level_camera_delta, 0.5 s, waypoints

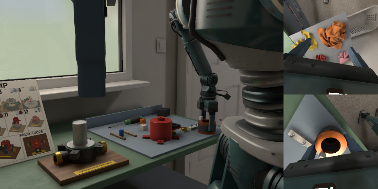R 293 353 1217, 0 100 0, 18 0 -98, 79. L -47 28 277, 0 100 0, 12 0 -99, 110. Base. Camera 393, 0 17 99, 100 0 0

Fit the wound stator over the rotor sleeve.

R494479490500506500492 B500501500
